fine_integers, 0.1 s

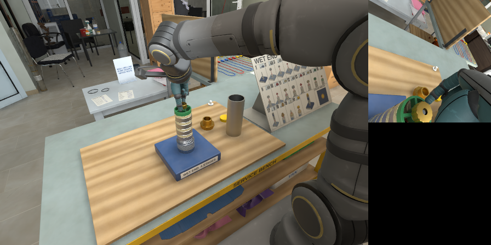R 459 69 1001, -1 1 -100, 75 -67 -1, 21, tips 12 17 104, 13 63 105, 5 37 57. Base. Camera 7 295 1273, 74 -37 -56, -49 -87 -7
45894,6892,100132,-28576,-12775,173,2089,1203,1662,10399,1304,6312,10511,549,3710,5687,0,0,0

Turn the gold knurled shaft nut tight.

45946,6803,100307,-23465,-20825,33,2180,1234,1620,10435,1308,6300,10494,549,3710,6187,0,8,-2
